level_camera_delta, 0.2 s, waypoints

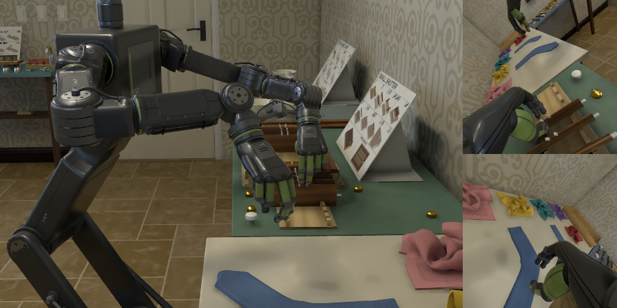R 73 433 1014, 0 100 0, 57 0 -82, 32, tips 15 24 124, 24 70 125, 6 70 125, -10 40 67, -21 39 59. L 182 512 1412, 0 100 1, 1 -1 100, 14, tips 15 -32 124, 23 -61 125, 6 -62 125, -10 -40 66, -22 -39 59. Base. Camera 588, -1 30 95, 100 2 0

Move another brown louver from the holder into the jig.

R500500500500500500501t500500500i500500500m500500500r500500500l499500500 L499513500500500500499t500500500i500500500r500500500l500500500 B500500500
